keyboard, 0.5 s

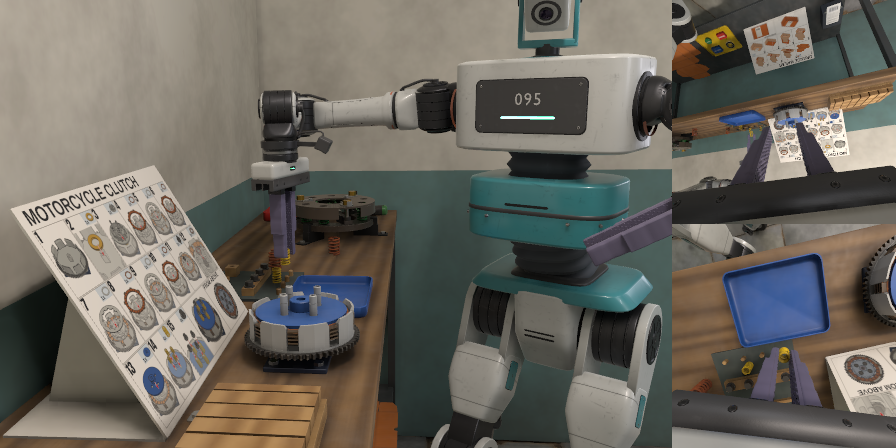R -101 278 1140, 1 100 0, -45 0 -90, 17. L 331 199 784, -83 50 26, -30 0 -95, 40. Base. Camera 1196, 0 20 98, 100 2 0

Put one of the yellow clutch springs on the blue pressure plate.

R> d27 r44 s123 q2 x17
